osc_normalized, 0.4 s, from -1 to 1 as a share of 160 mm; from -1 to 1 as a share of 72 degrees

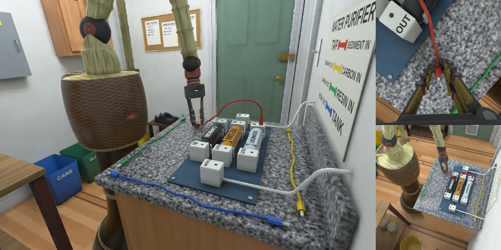R 408 236 32, 19 -13 -97, -58 -81 0, 28. Base. Camera 955 -459 357, -62 70 -36, 76 64 -6

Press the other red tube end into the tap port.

[0.005, -0.007, -0.018, 0.000, 0.000, 0.000, 0.57, 0.000, 0.000, 0.000]
